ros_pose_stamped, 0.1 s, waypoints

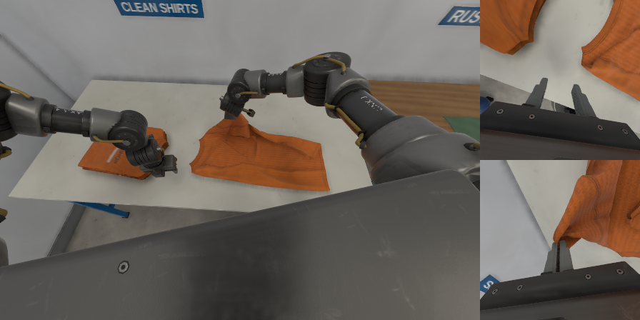R 701 -92 186, 69 -5 -73, -69 28 -67, 3. L 449 213 142, 17 4 -98, -10 -99 -5, 48. Base. Head -12 62. Camera 113 -14 766, 46 -10 -88, -21 -98 0
right_pose: {position: {x: 0.7008, y: -0.0917, z: 0.1864}, orientation: {x: -0.550, y: 0.748, z: -0.239, w: 0.283}}
right_gripper: {position: 0.0025}
left_pose: {position: {x: 0.4493, y: 0.2127, z: 0.1422}, orientation: {x: -0.995, y: 0.054, z: -0.084, w: 0.023}}
left_gripper: {position: 0.0478}
base: {forward: 0.0000, left: 0.0000, turn_left: 0.000}
head: {pan: -0.209, tilt: 1.082}

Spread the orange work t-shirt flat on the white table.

right_pose: {position: {x: 0.7459, y: -0.1079, z: 0.1625}, orientation: {x: -0.534, y: 0.768, z: -0.234, w: 0.266}}
right_gripper: {position: 0.0000}
left_pose: {position: {x: 0.4495, y: 0.2131, z: 0.1411}, orientation: {x: -0.994, y: 0.062, z: -0.084, w: 0.022}}
base: {forward: 0.0000, left: 0.0000, turn_left: -0.001}
